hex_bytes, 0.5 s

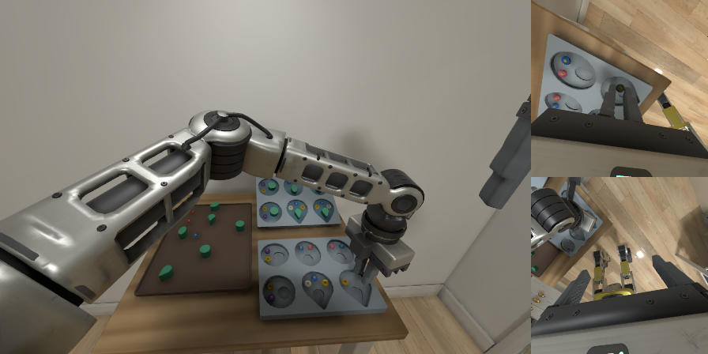R 258 97 120, 0 100 0, 90 0 -44, 110. L 209 387 271, 0 100 1, 31 1 -95, 14. Base. Camera 430, 0 49 87, 100 0 0

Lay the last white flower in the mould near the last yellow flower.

8008008008008008000008067FD8F1800800800E12800800800
